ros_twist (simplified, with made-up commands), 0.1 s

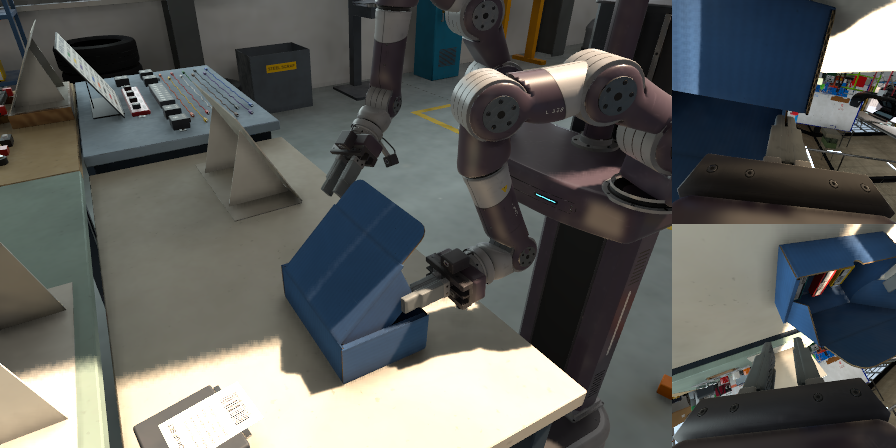R 464 -182 977, 72 34 -60, -25 94 23, 28. L 488 114 913, 100 1 -10, -1 100 -1, 2. Base. Camera 834 581 1404, -37 -77 -52, -89 46 -3

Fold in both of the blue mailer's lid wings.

right_twist: {linear: {x: 0.065, y: 0.044, z: 0.158}, angular: {x: 0.36, y: 0.72, z: 0.58}}
right_gripper: {position: 0.028}
left_twist: {linear: {x: 0.000, y: 0.000, z: 0.000}, angular: {x: 0.00, y: 0.00, z: 0.00}}
left_gripper: {position: 0.000}
cmd_vel: {linear: {x: 0.000, y: 0.000}, angular: {z: 0.00}}
